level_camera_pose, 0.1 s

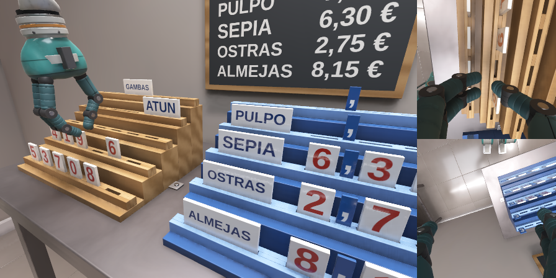R 308 -194 44, 0 100 0, -71 0 71, 126, tips 0 -75 146, 12 74 147, -12 74 147. L -243 96 367, 7 99 12, 48 -14 87, 12, tips 0 15 145, 12 -14 146, -12 -14 146. Base. Head 45 19. Camera 222, 0 32 95, 100 0 0
R577451261500600500429500571126t500500500i500500500m500500500 L439524342507599512548486587012t500500500i500500500m500500500 B500500500 E500500

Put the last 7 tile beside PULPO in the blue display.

L429527343508599514548484586013t500499500m500501500
